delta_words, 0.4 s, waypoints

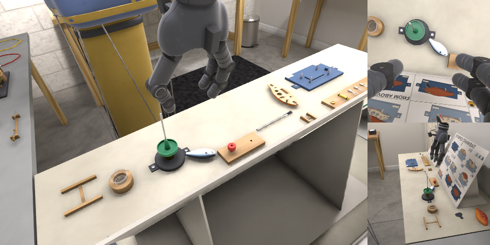R -12 241 352, -12 97 19, 83 -1 55, 70, tips 0 -47 177, 15 45 178, -15 45 178. Base. Camera 484, -6 66 75, 100 10 0

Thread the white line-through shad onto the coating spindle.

R right 12 down 26 away 11 tipnear 2 ccw 45 tipright 2 open 1t500501500i500500500m500500500 B500500500
